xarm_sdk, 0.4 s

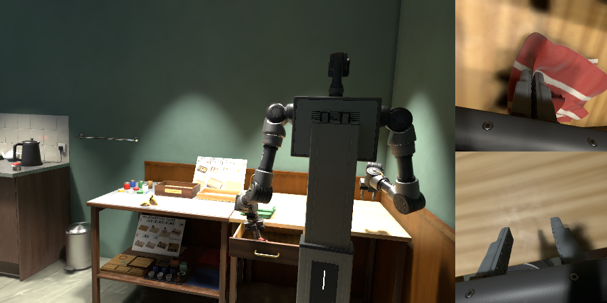R 458 -225 982, 47 2 -88, 4 -100 0, 48. L 249 357 720, 15 -24 -96, 5 -97 25, 3. Base. Camera -1463 43 1423, 95 29 -12, 29 -96 3
right.set_servo_cartesian([457.9, -224.5, 981.5, 180.0, -28.1, 2.5])
right.set_gripper_position(372)
left.set_servo_cartesian([248.8, 356.9, 719.8, 165.1, -7.9, 4.9])
left.set_gripper_position(23)
base.move(0.0, 0.0, 0.0)

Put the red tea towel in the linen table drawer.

right.set_servo_cartesian([457.9, -224.7, 981.4, 180.0, -28.1, 2.5])
left.set_servo_cartesian([249.1, 361.3, 715.7, 163.8, -7.6, 5.0])
left.set_gripper_position(26)
